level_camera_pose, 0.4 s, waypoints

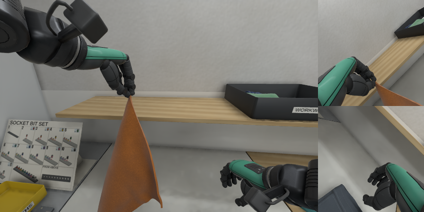R 203 354 265, -4 99 16, -22 -17 96, 32, tips 15 23 125, 21 70 125, 4 71 125, -13 71 122, -27 72 110. L -80 72 315, 19 88 43, -37 47 -80, 0, tips 14 -45 123, 21 -55 126, 4 -52 125, -13 -47 122, -27 -49 109. Base. Head 8 12. Camera 1338, -1 33 94, 100 2 0
R551588316496599516478483596032t500500500i500500500m500500500r500500500l500500500 L480518329519588543463547420000t500500500i500500500m500500500r500500500l500500500 B500500500 E500500

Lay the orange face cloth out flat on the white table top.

R551588316497599516479483596032t500500499i500499500m500499500r500499500l500499500 L480521328519589542463546420001t502491497i500510496m500503498r500499500l500499500 E500501
